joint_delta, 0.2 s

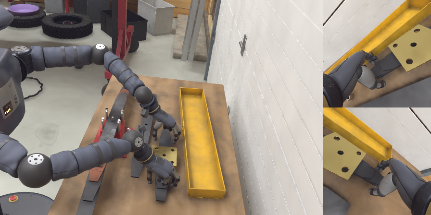R joints 82 25 -87 69 -124 59 -129, 717 -117 26, 2 4 -100, 100 3 2, 64, tips 15 8 124, 23 88 126, 6 86 126, -10 41 59, -22 41 53. L joints 92 28 -104 74 63 -53 61, 708 142 26, 2 -4 -100, -100 -3 -2, 65, tips 15 -7 125, 24 -88 126, 5 -86 126, -10 -42 59, -22 -41 53. Torso joints 596. Base. Camera 730 -985 892, -4 85 -53, 99 10 8

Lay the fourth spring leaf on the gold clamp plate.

R517503505507512517495498t500501500i501497500m500499500r500500503l500499503 L514504509507512484491498t500499500i500503500m501500500r500501505l500501504 B500500500
